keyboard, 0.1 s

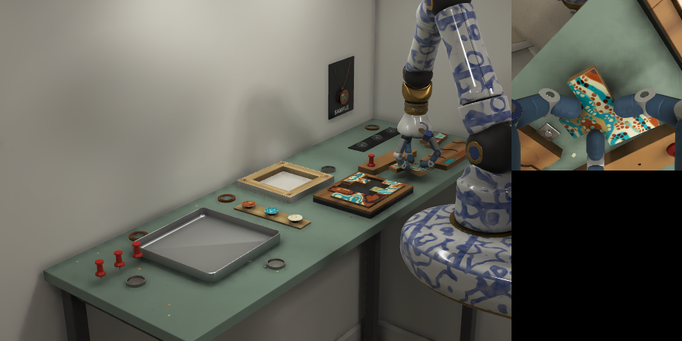R 391 774 1951, 0 100 -1, -93 0 37, 33, tips 0 -24 132, 22 13 133, -21 11 133. Base. Camera 804, -1 37 93, 100 3 0

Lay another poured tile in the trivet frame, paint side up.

> a5 r7 s4 e3 x15
